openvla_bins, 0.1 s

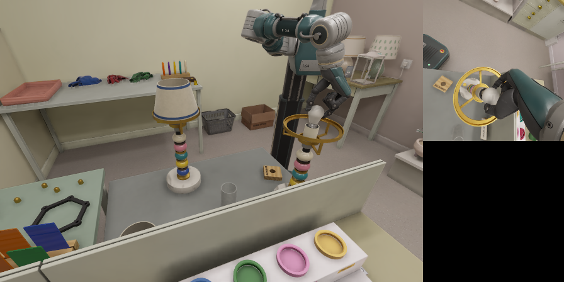R 328 -92 637, -34 78 53, 93 37 6, 24, tips 16 19 124, 15 72 125, 7 45 63, -10 43 55, -22 42 51. Base. Camera 659, -1 -86 -52

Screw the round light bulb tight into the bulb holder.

127 128 127 129 164 149 25 128 128 128 128 128 128 128 128 128 128 128 128 128 128 128 128 128 128
